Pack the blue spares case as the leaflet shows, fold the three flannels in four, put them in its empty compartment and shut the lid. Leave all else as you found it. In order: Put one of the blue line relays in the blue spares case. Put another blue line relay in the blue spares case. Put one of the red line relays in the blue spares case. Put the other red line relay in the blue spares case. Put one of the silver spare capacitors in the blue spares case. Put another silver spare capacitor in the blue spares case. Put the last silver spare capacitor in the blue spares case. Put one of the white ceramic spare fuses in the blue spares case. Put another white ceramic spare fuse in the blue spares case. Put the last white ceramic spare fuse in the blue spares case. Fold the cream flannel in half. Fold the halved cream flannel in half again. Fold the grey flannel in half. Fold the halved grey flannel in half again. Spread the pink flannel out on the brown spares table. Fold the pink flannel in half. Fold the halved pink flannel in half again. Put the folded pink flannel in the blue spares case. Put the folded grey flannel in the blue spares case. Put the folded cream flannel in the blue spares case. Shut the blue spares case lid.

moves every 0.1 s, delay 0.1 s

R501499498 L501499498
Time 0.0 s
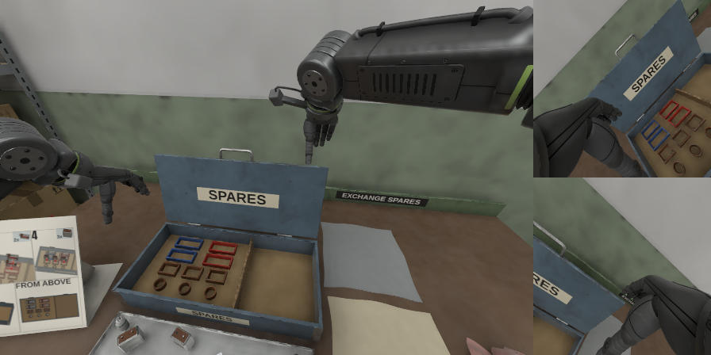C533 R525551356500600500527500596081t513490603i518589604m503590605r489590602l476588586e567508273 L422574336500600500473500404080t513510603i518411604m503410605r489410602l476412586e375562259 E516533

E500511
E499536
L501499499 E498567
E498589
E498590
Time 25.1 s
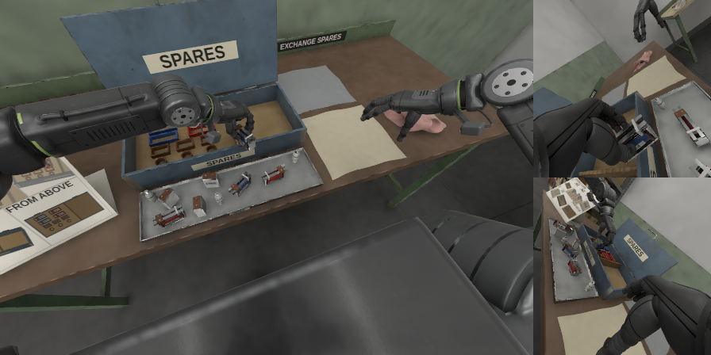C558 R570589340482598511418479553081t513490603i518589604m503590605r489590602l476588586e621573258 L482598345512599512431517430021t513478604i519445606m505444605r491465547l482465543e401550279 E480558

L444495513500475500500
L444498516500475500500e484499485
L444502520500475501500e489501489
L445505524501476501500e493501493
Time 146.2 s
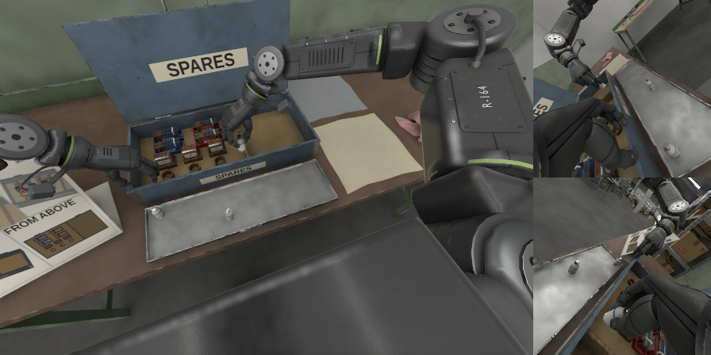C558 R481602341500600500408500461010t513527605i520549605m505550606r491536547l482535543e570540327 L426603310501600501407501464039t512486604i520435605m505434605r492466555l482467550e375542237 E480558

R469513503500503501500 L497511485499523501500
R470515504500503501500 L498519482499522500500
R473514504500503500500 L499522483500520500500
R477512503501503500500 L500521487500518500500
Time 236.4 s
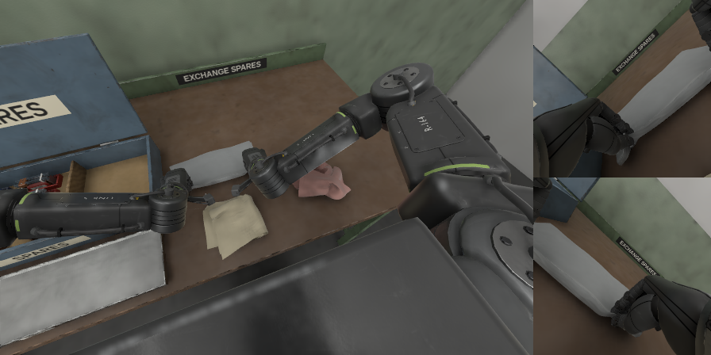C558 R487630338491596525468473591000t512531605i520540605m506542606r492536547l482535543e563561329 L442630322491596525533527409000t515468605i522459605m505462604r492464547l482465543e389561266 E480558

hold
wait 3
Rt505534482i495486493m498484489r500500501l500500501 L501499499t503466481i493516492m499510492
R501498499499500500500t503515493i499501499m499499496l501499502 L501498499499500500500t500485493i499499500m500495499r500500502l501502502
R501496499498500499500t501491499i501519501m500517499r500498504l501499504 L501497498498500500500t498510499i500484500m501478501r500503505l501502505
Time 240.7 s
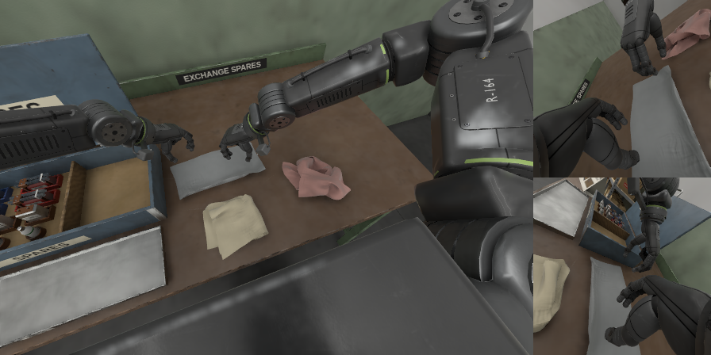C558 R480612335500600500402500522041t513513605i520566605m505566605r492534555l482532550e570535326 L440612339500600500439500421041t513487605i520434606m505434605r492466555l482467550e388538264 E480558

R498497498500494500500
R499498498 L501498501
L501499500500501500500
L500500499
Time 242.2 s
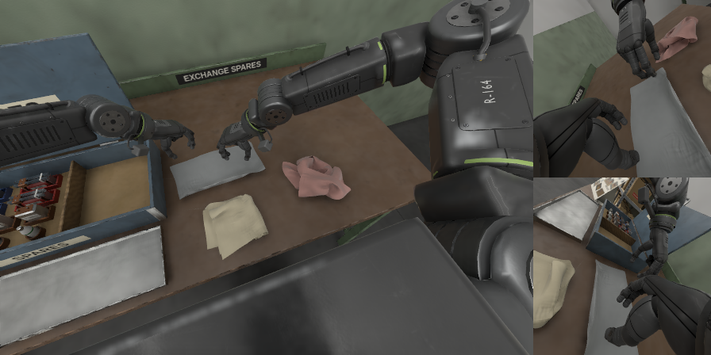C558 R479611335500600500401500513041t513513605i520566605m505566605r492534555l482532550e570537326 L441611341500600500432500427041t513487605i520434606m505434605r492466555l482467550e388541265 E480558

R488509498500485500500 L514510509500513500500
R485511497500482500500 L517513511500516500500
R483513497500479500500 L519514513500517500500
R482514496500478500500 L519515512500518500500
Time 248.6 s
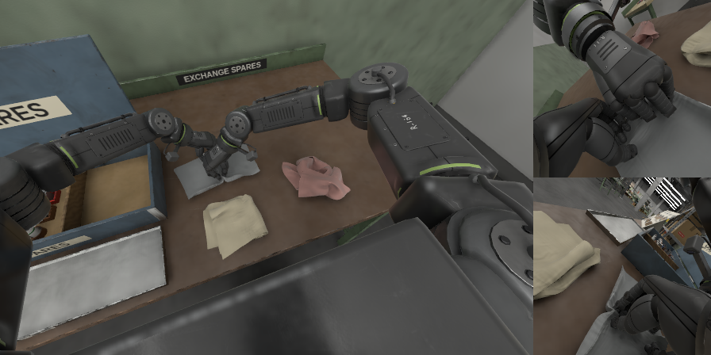C558 R464633333500600500408500460000t512529606i520541605m505542606r492534554l482532549e551561330 L455633350500600500409500459013t514479604i520448605m505458606r492466555l482467550e404564280 E480558

Rr500500498l501500498 L499501500t502469484i497516493m498514490r500500497l501500498
Rr500500498 Lt502471485m497515491l501500498
Rr500500498l500500498 L500502500m498516490r500500498
Rr500500498l500500498 Lt503471485i500513495r500500498l500500498
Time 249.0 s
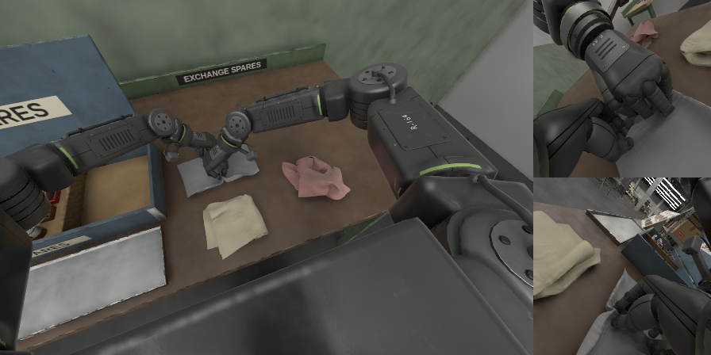C558 R464633333500600500408500460000t512530605i521541605m505543606r492534551l483533547e551561330 L455633350500600500409500459000t515470603i516455603m505460604r492466553l483467547e404565279 E480558

Rr500500498 Lt503471484m498517489r500500498l500500498
Rr500500498l500501498 Lt503470484i501514494m498517489r500500498
Rr500501498 Lm498517489r500500498l500499498
Lr500500498
Rl500501499 Lt503469483m498517489r500499498
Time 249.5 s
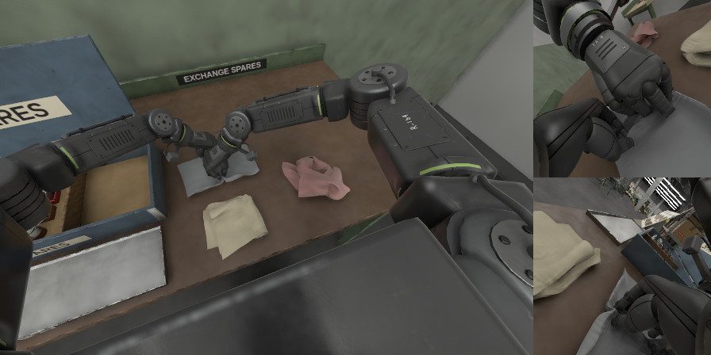C558 R464633333500600500408500460000t512530605i521541605m505543606r492534548l482533544e551561330 L455633350500600500409500459000t515470603i514457603m505461605r492466549l482467544e404565280 E480558

Rr499501499 Ll500499499
hold
Rl500501499 Lr499499499
Rr500501499 Li502513494l500499499
hold
Lr500499499
Lt502468483i500514493m497517489
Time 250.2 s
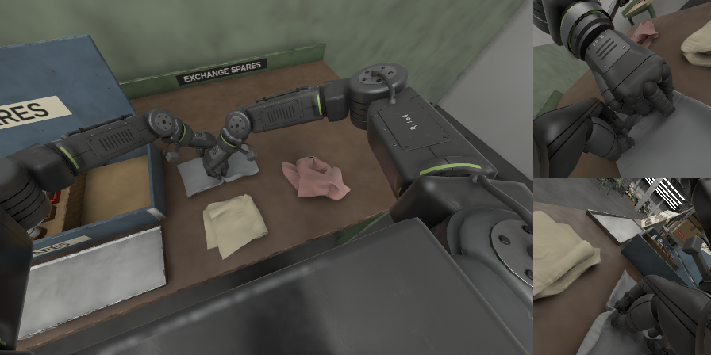C558 R464633333500600500408500460000t512530605i521541605m505543606r491536547l482535542e551561330 L455633350500600500409500459000t516470603i517456604m505462605r491465547l482465542e404565280 E480558

R501502499 Li499514493
R501499499 L499499499
R501495498 L499495499i499515493
R501488498 L499489499t501467482
R501481498 L500482498500501501500
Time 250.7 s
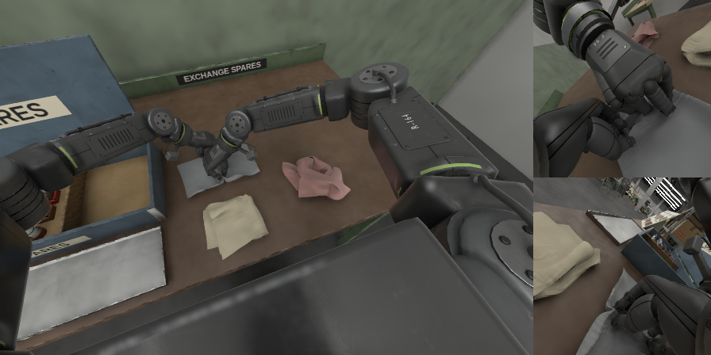C558 R464632332500600500408500460000t512530605i521542605m505543606r491536547l482535542e552560330 L455632350500600500409500459000t518470603i519456604m505463605r491464547l482465542e404564279 E480558

R501476498 L500477498
R501473498499501500500 L500474498
R501472498 L500473499i497516492
R500472499 L500473499
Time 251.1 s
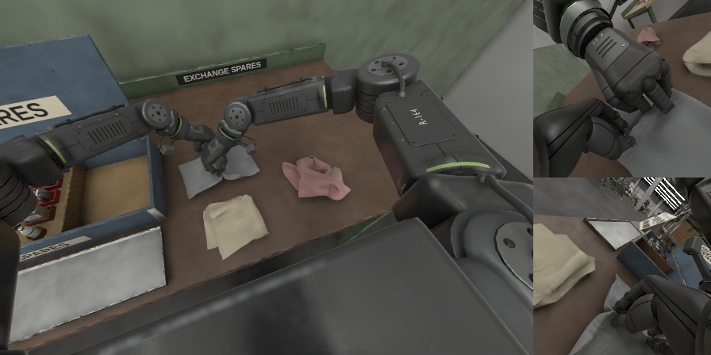C558 R464625332500600500408500460000t512530605i521541605m505543606r491536547l482535542e553557330 L455625350499600500408499460000t518470604i519456604m505462605r491464547l482465542e402561279 E480558

R500472498e501483501 L499473499500501500500
R498472498e500483501 L499473499t501466482e498486500
R497472497500501500500 L498473498e498484500
R496472497 L497472498500501500500
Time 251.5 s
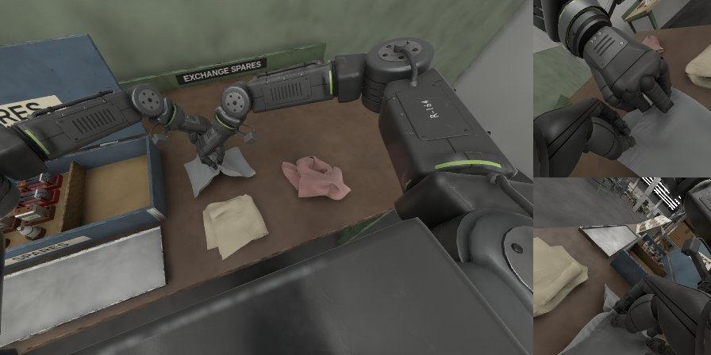C558 R464614332500600499408500461000t512530605i521542605m505543606r491536547l482535542e554550331 L455615350499600500408499461000t517470604i518456605m505462605r491464547l482465542e401554278 E480558

R494473496 L496473498t501466481
R493474496500501500500 L495474497
R489475495 L492475496500501500500
R486478494500501500500 L489477495
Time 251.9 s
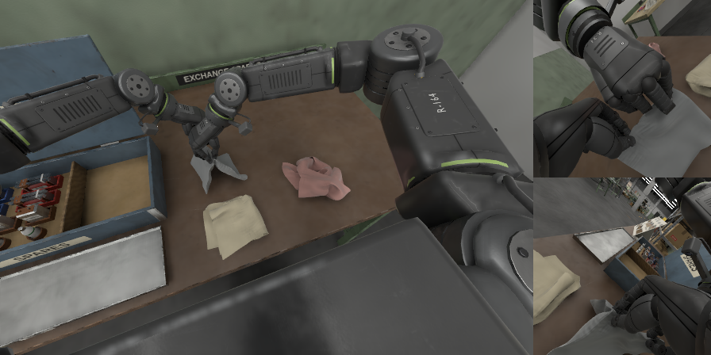C558 R462607331500600499407500462000t512530605i521542605m505543606r491536547l482535542e554547331 L453608349499600500408499462000t518469604i518456605m505463605r491464547l482465542e399551277 E480558

R481482492500501500500 L485480493500502500500
R478487490500502500500 L481484492
R476489490 L478488491500502500500
R475491489 L477490491
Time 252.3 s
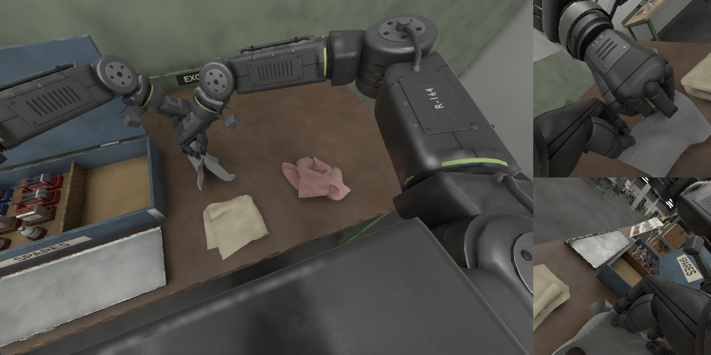C558 R456602329500600499407500464000t512530605i521542605m505543606r491536547l482535542e550544331 L448602347499600500407500463000t518469604i518456605m505463605r491464547l482465542e396548274 E480558

R475491490500501500500 L477491491499502500500
R476492490500501500500e476493497 L478491491e491497490
R479493491 L479493491e492496491
R482494491500501500500 L482494492500501500500
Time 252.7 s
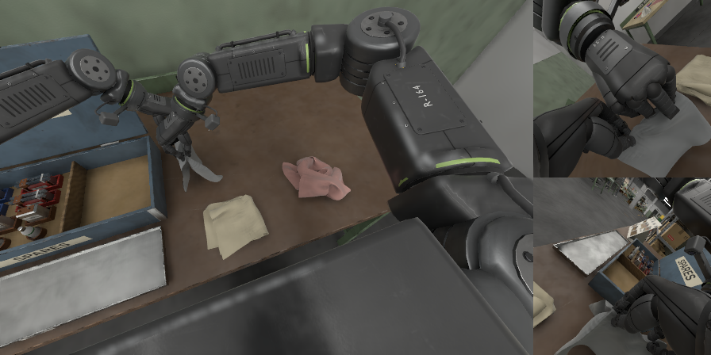C558 R448599326500600499406500465000t512530605i521542605m505543606r491536547l482535542e542542330 L441599345500600500406499465000t518469604i518456605m505463605r491464547l482465542e393548270 E480558

R486494493 L487494494
R491496495500501500500 L491496496
R495498497
hold
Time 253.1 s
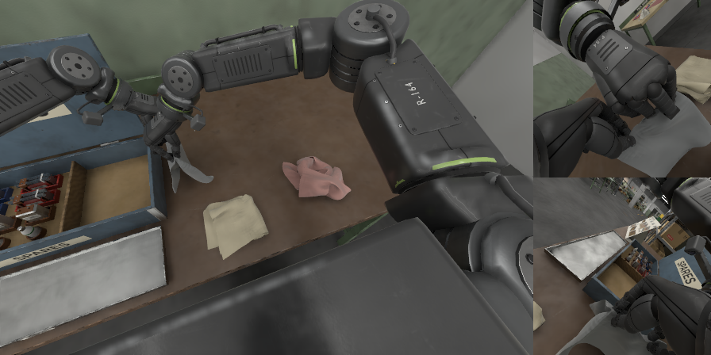C558 R443597324501600499406500466000t512530605i521542605m505543606r491536547l482535542e537540329 L436597343500600500406500466000t518469604i518456605m505463605r491464547l482465542e390546268 E480558

L500499499
hold
hold
hold
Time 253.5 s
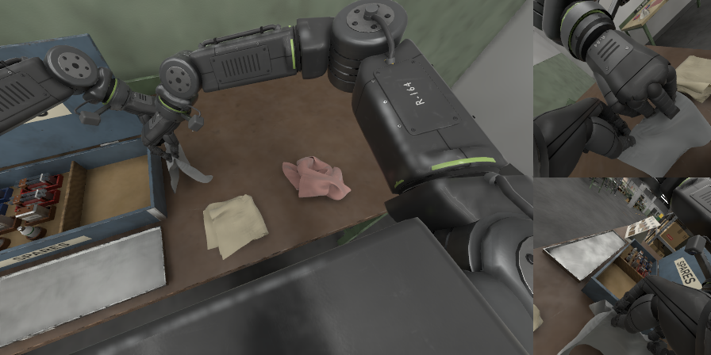C558 R442597324501600499406500466000t512530605i521542605m505543606r491536547l482535542e536539329 L435597343500600500406500466000t518469604i518456605m505463605r491464547l482465542e390546267 E480558

hold
hold
hold
hold
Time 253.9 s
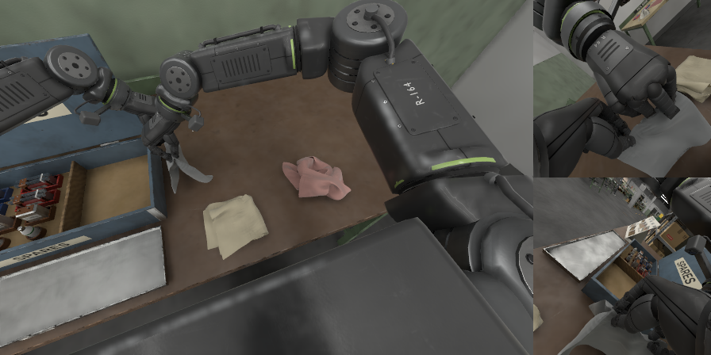C558 R442597324501600499406500466000t512530605i521542605m505543606r491536547l482535542e536539329 L435597343500600500406500466000t518469604i518456605m505463605r491464547l482465542e390546267 E480558

R502499499 L502499499
R506499500 L506499501
R511499502 L511499503
R517499505 L518499505
R523499507 L523499507
